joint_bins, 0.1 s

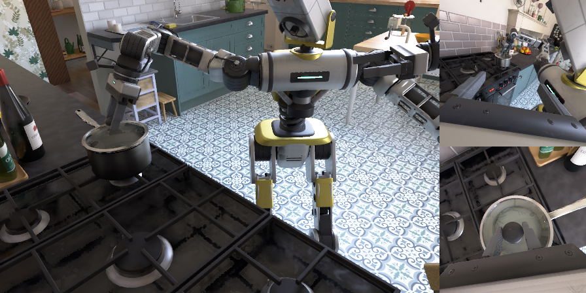R joints 53 120 -41 114 -91 82 59, 290 -567 1080, 27 -39 -88, -83 -56 0, 40. L joints 51 37 -8 126 -56 75 -17, 294 78 1212, -14 -98 -16, -99 14 -3, 110. Torso joints 373. Camera 1056 -252 1446, -86 -3 -51, -1 100 -4

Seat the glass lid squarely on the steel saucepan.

128 128 128 128 128 128 128 174 128 128 128 128 128 128 128 255 128
